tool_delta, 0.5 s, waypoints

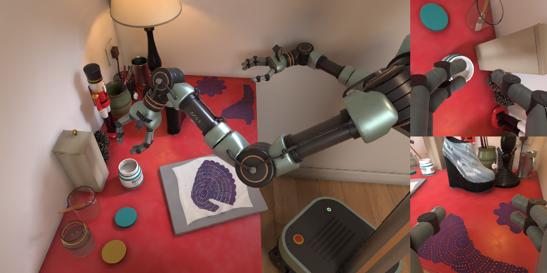R 179 763 1035, -94 19 -27, -27 0 96, 80, tips 0 -49 145, 12 48 147, -12 48 147. L -229 692 597, -55 80 -24, -82 -48 31, 31, tips 0 25 145, 12 -23 147, -12 -23 147. Camera 889, 0 74 67, 100 0 0

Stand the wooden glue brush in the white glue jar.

R500500500500500500501t500499500i500501500m500500500 L627503596458541534495t500498500i500502500m500503500
